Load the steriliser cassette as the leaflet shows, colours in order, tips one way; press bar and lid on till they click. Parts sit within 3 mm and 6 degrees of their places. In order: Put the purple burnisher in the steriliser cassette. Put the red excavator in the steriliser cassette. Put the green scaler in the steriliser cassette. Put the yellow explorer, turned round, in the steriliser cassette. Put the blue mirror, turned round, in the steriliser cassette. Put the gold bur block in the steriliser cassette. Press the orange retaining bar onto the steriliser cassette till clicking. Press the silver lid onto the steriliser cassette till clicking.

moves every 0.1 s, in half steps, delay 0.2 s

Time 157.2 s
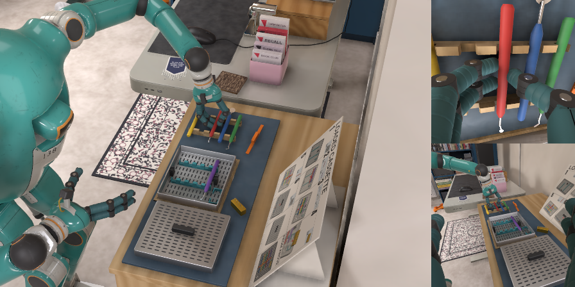C543 R439760507552507585585501448126t500425646i512574647m488574647e349800468 L502829642523597493594476474007t500512645i512488647m488488647e444758704

L500454496
L496448474
L489456443
L486474411501502503500
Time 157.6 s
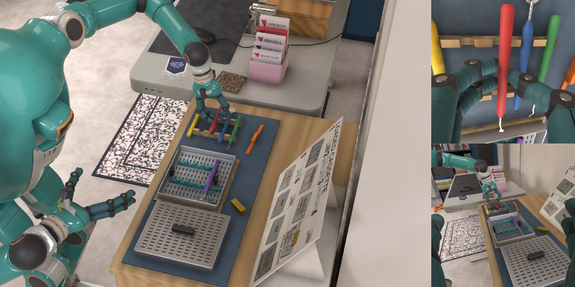C543 R439759507552507585586500448126t500425646i512574647m488574647e349800468 L502823641524597493593475474007t500512645i512489647m488488647e444755704

L483490393
L480498383502500505500
L481498381
L481498381501500503500
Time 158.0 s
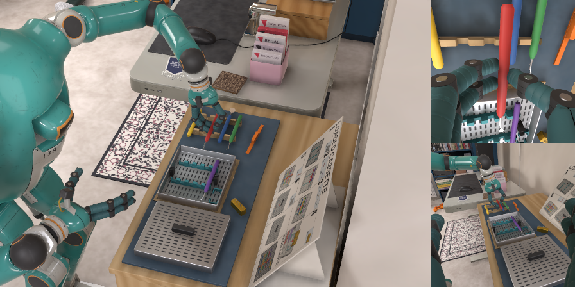C543 R439760507552507585585501448126t500425646i512574647m488574647e349800468 L498818621522597494594477474007t500512645i512489647m488488647e452762695

L482500386501500503500
L483504393
L487510409501500503500
L491522444
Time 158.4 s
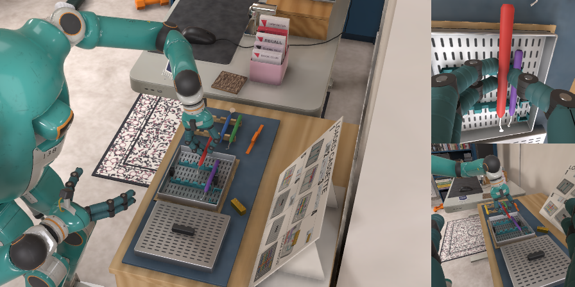C543 R439760507552507585585501448126t500425646i512574647m488574647e349800468 L494818595520598495594480473007t500512645i512489647m488488647e464771673

L497528477
L500520496
L498508499
hold
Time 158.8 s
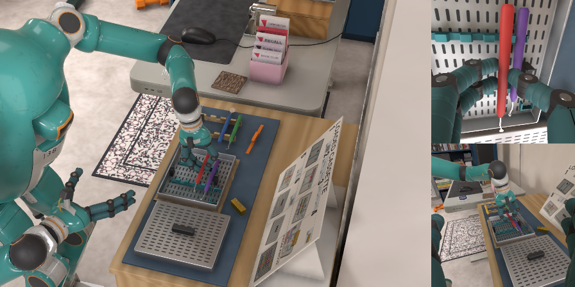C543 R439760507552507585585501448126t500425646i512574647m488574647e349800468 L493822585519598496594481473007t500512645i512489647m488488647e467775660

hold
L500510500498500499500
L500520500
L500520500
